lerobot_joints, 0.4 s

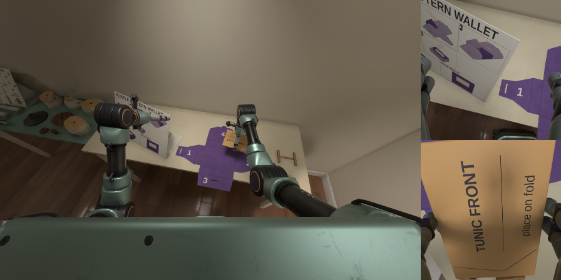R joints 31 -9 63 -8 -93 24, 576 -158 119, 1 0 -100, 94 -34 1, 115, tips 0 -68 146, 12 64 147, -12 64 147. L joints 11 11 127 10 -97 97, 543 272 343, 64 0 -77, 0 -100 0, 126, tips 0 75 145, 12 -74 147, -12 -74 147. Torso joints 849. Base. Head 0 57. Camera 121 5 817, 55 0 -84, 0 -100 0
{"right_j1.pos": 30.9, "right_j2.pos": -8.9, "right_j3.pos": 62.7, "right_j4.pos": -7.6, "right_j5.pos": -93.5, "right_j6.pos": 23.9, "right_grip.pos": 91, "right_thumb_x.pos": 0.0, "right_thumb_y.pos": -68.3, "right_thumb_z.pos": 146.0, "right_index_x.pos": 11.5, "right_index_y.pos": 63.8, "right_index_z.pos": 146.7, "right_middle_x.pos": -11.5, "right_middle_y.pos": 64.4, "right_middle_z.pos": 147.1, "left_j1.pos": 10.6, "left_j2.pos": 11.4, "left_j3.pos": 127.1, "left_j4.pos": 9.9, "left_j5.pos": -97.4, "left_j6.pos": 96.7, "left_grip.pos": 100, "left_thumb_x.pos": 0.0, "left_thumb_y.pos": 75.1, "left_thumb_z.pos": 145.4, "left_index_x.pos": 11.5, "left_index_y.pos": -74.1, "left_index_z.pos": 146.5, "left_middle_x.pos": -11.5, "left_middle_y.pos": -74.1, "left_middle_z.pos": 146.5, "t1.pos": 848.9, "forward.pos": 0.0, "left.pos": 0.0, "turn_left.pos": 0.0, "pan.pos": -0.1, "tilt.pos": 56.9}

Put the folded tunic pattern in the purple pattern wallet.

{"right_j1.pos": 32.2, "right_j2.pos": -8.5, "right_j3.pos": 60.2, "right_j4.pos": -7.1, "right_j5.pos": -92.5, "right_j6.pos": 24.0, "right_grip.pos": 79, "right_thumb_x.pos": 0.0, "right_thumb_y.pos": -53.6, "right_thumb_z.pos": 148.7, "right_index_x.pos": 11.5, "right_index_y.pos": 51.7, "right_index_z.pos": 148.7, "right_middle_x.pos": -11.5, "right_middle_y.pos": 53.0, "right_middle_z.pos": 149.1, "left_j1.pos": 11.5, "left_j2.pos": 10.2, "left_j3.pos": 125.6, "left_j4.pos": 9.0, "left_j5.pos": -97.1, "left_j6.pos": 95.8, "left_grip.pos": 100, "left_thumb_x.pos": 0.0, "left_thumb_y.pos": 75.2, "left_thumb_z.pos": 145.4, "left_index_x.pos": 11.5, "left_index_y.pos": -74.1, "left_index_z.pos": 146.5, "left_middle_x.pos": -11.5, "left_middle_y.pos": -74.1, "left_middle_z.pos": 146.5, "t1.pos": 848.8, "forward.pos": -77.1, "left.pos": 14.3, "turn_left.pos": 7.6, "pan.pos": -0.1, "tilt.pos": 56.9}
